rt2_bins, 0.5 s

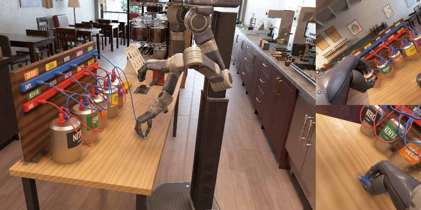R 282 44 16, 6 10 -99, 99 13 7, 12, tips 14 32 124, 21 59 126, 4 59 126, -13 55 122, -28 56 109. L 289 269 397, 37 -30 -88, -78 41 -47, 26, tips 15 -26 124, 21 -67 125, 4 -68 125, -12 -68 122, -28 -70 110. Base. Camera 402 1372 734, -13 -92 -37, -99 13 4

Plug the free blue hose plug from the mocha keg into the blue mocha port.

0 128 128 128 128 128 128 255 128 132 126 128 125 126 128 126 127 128 128 128 128 127 128 128 128 128 128 128 128 184 128 128 128 128 128 128 128 128 128 128 128 128 128 128 128 128 128 128
